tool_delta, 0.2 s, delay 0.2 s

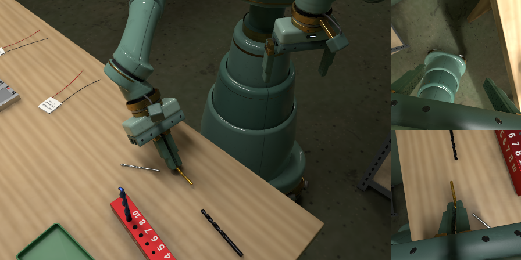R -44 656 464, 38 81 -44, -77 1 -64, 4. L 206 536 604, 0 100 0, -99 0 -17, 110. Camera 1502, 0 77 64, 100 0 0

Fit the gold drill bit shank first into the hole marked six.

R529511479513476477496 L500500500
